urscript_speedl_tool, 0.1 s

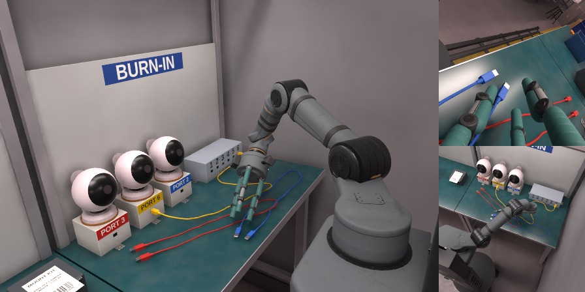R 35 541 838, -31 50 -81, -17 -87 -47, 44. Base. Camera 593, -2 36 93, 100 5 0

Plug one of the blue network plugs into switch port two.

speedl(in_tool([0.017, -0.011, -0.001, 0.02, 0.08, -0.01]), a=5)
rq_move(168)
set_base([0.000, 0.000, 0.00])
